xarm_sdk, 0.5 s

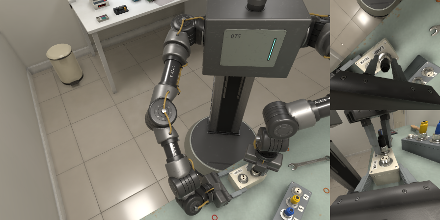R 543 -26 33, -52 81 -26, 84 54 0, 70. L 509 38 71, 0 0 -100, 29 96 0, 37. Base. Camera 911 -179 885, -62 -15 -77, -14 99 -8
right.set_servo_cartesian([542.5, -26.5, 33.5, -179.9, -75.1, 122.6])
right.set_gripper_position(537)
left.set_servo_cartesian([508.8, 38.2, 70.9, -179.8, 0.0, 163.1])
left.set_gripper_position(286)
base.move(0.0, 0.0, 0.0)

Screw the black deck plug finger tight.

right.set_servo_cartesian([542.4, -26.7, 30.4, -179.8, -75.0, 122.4])
right.set_gripper_position(461)
left.set_servo_cartesian([509.5, 38.3, 70.1, -180.0, 0.0, 228.2])
